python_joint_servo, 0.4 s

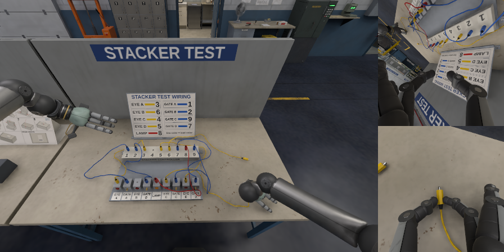R joints 19 47 -55 103 -56 -84 -104, 441 -351 17, 35 -51 -79, -84 -55 -2, 8, tips 0 -15 144, 23 89 140, 0 10 146, -23 101 130. L joints 78 63 -78 68 -69 40 -22, 614 366 314, 22 -73 -65, 61 62 -49, 23, tips 0 21 145, 23 -102 129, 0 -19 147, -23 -99 133. Torso joints 921. Base. Head 0 45. Camera 135 3 790, 70 0 -71, 0 -100 0
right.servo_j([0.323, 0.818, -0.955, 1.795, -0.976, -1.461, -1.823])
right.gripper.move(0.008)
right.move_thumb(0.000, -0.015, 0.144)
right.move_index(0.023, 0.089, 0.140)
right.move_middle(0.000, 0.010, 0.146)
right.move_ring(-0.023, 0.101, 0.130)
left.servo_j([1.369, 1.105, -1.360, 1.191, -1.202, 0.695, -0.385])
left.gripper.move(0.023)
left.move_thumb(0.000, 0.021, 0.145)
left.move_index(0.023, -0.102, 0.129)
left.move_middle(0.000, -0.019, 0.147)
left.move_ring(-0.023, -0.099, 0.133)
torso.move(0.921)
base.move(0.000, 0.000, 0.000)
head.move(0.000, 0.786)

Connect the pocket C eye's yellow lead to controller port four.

right.servo_j([0.100, 0.730, -0.582, 1.937, -1.046, -1.568, -1.936])
right.gripper.move(0.000)
right.move_thumb(0.000, 0.001, 0.137)
right.move_index(0.023, 0.084, 0.143)
right.move_middle(0.000, -0.011, 0.135)
right.move_ring(-0.023, 0.092, 0.138)
left.servo_j([1.369, 1.109, -1.358, 1.195, -1.203, 0.696, -0.385])
left.move_middle(0.000, -0.020, 0.147)
left.move_ring(-0.023, -0.102, 0.129)
